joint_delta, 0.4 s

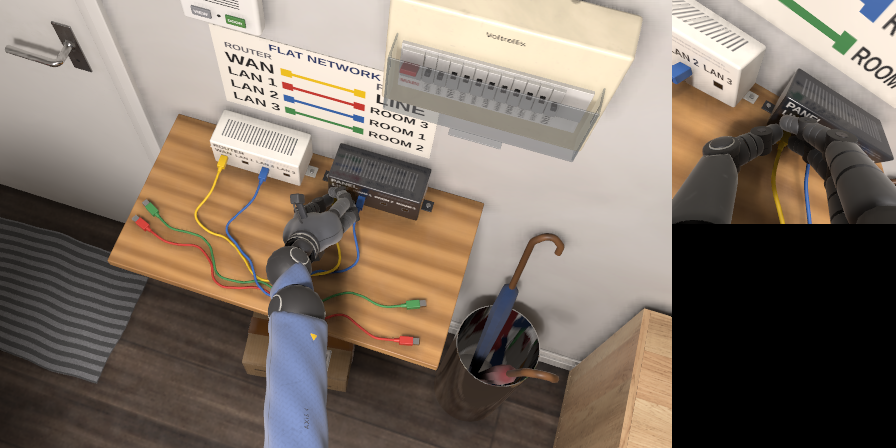R joints -21 57 3 99 -8 -31 130, 693 -755 56, 76 -28 -58, -5 -92 38, 0, tips 0 -13 176, 15 4 175, -15 15 179. Torso joints 923. Base. Camera 34 -766 1432, 40 0 -91, 0 -100 0

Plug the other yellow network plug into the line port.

R508482489485550526462500t500519491i500490495m500479491 B500500500
